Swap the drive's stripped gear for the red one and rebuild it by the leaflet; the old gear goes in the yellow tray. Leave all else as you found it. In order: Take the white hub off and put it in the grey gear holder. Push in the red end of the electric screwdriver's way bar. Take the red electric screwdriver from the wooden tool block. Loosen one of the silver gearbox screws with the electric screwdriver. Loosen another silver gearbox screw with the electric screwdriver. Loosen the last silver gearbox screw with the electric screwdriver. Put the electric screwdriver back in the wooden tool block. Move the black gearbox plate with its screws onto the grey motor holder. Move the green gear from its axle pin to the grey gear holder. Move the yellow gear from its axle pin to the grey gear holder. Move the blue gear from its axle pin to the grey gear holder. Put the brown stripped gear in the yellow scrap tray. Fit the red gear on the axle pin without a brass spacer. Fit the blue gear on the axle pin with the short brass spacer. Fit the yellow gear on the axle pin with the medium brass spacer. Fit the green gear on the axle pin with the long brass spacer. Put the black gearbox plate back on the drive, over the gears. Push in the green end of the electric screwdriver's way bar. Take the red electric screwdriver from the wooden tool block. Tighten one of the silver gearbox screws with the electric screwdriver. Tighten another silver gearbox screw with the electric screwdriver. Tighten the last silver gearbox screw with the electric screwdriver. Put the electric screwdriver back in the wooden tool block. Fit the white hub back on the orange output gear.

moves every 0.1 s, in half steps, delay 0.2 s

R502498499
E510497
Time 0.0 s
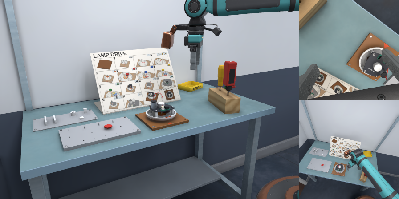C518 R545547498500600500471500404110

E534489
E568477
E600466
E622459
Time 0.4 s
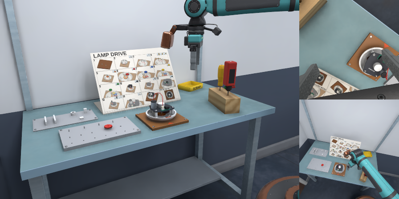C518 R545547498500600500471500404110

E628457
E617461
E589471
E553483
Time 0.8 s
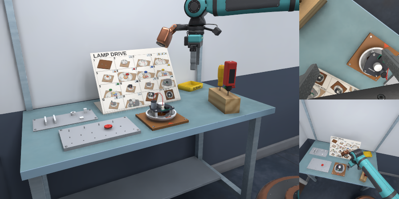C518 R545547498500600500471500404110

hold
hold
hold
hold
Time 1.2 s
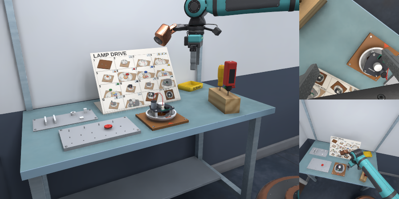C518 R545547498500600500471500404110

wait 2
E498501
E483508
E459521
E427536
E397552
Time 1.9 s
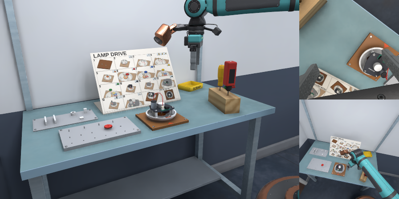C518 R545547498500600500471500404110

E370565
E350575
E337582
E333584
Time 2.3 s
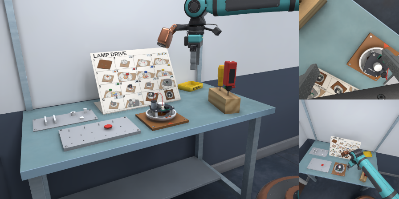C518 R545547498500600500471500404110

E337582
E349576
E369566
E395552
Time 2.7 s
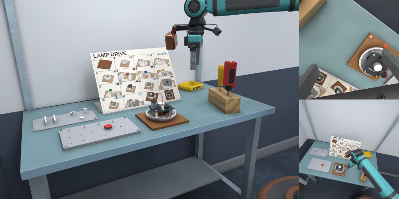C518 R545547498500600500471500404110

E428536
hold
hold
hold
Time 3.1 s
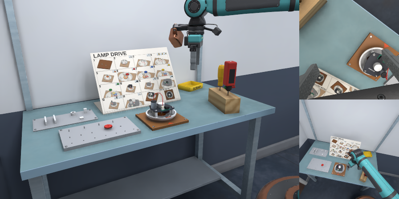C518 R545547498500600500471500404110

hold
hold
hold
hold
E504501
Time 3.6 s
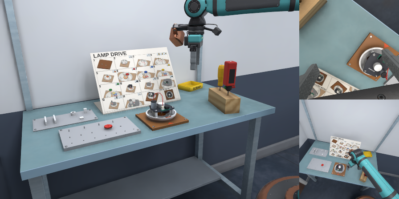C518 R545547498500600500471500404110

E524504
E556509
E591514
E618518
E631520
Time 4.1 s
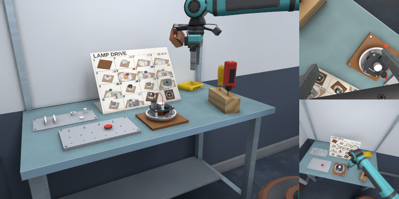C518 R545547498500600500471500404110

E627519
E607516
E574511
hold
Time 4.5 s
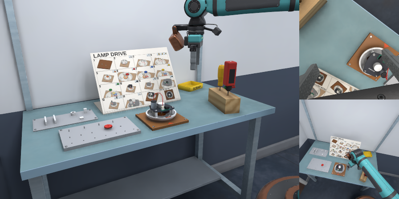C518 R545547498500600500471500404110

hold
hold
hold
hold
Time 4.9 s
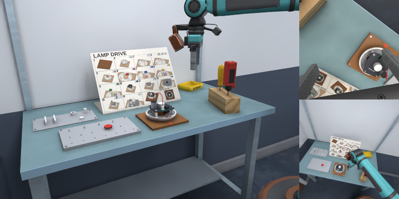C518 R545547498500600500471500404110

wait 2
B504503500
B512512500
B524523500
B534532500
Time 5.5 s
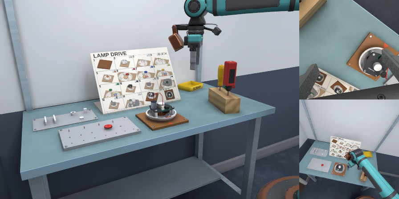C518 R543547497500600500471500404110

B540537500
B540538500
B536534500
B528527500
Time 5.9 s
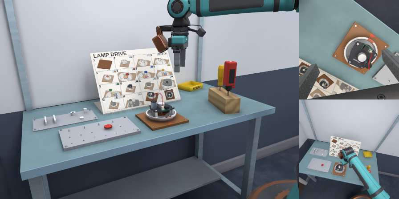C518 R523547487500600500471500404110

B517516500
hold
hold
hold
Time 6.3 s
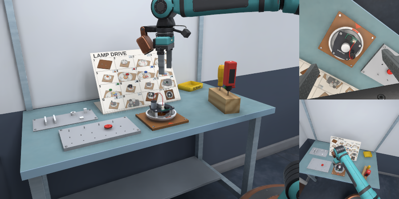C518 R514547482500600500471500404110

hold
hold
hold
hold
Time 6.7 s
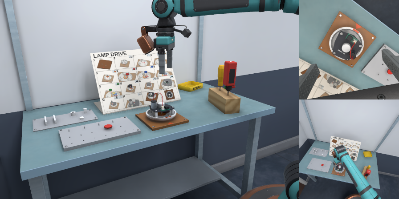C518 R514547483500600500471500404110

R502500499500516500460
R500502500500530500460
R501504502500542500460
R499506503500546500460
R500510504500546500466
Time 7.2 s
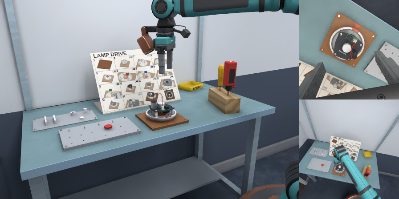C518 R514548483500600500459500409069

R499514503500546500500
R499516506500546500500
R498518504500548500500
R498518507500548500500
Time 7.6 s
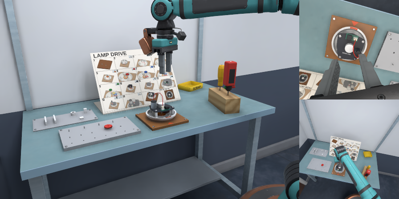C518 R514550484500600500436500423035

R497520506501546501500
R496522507501546501500
R497524508502546501500
R497524508500546500500
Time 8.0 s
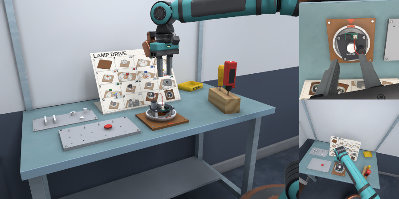C518 R513554485500600500417500444035

R497524510500546500500
R496524509500546500500
R496524509500548500500
R496524507500548500500
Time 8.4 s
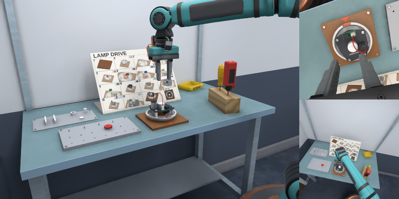C518 R512558486500600500405500468035

R496524507500546500500
R497522508500546500500
R497520508500546500500
R498518506500546500500
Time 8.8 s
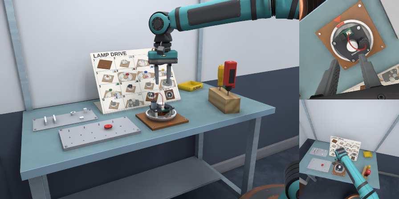C518 R511562488500600500400500495035

R498516506500546500500
R498512504500546500500
R499510504502546500500
R500506502502546500500
